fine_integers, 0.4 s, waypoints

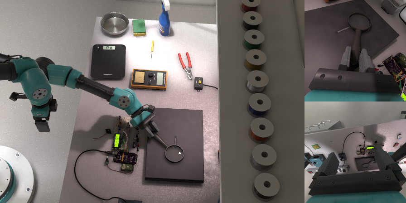R 571 -185 367, 0 0 -100, 0 100 0, 94. L 959 -50 56, 64 -58 -50, -67 -74 0, 24. Camera 948 -1023 1694, 0 57 -82, 100 3 2
57061,-18530,36711,6,31414,2,9400,95855,-5016,5553,22850,-8806,13228,2416

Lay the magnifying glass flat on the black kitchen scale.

57061,-18534,36710,7,31414,2,9400,95571,-4741,7612,22845,-8820,13206,31
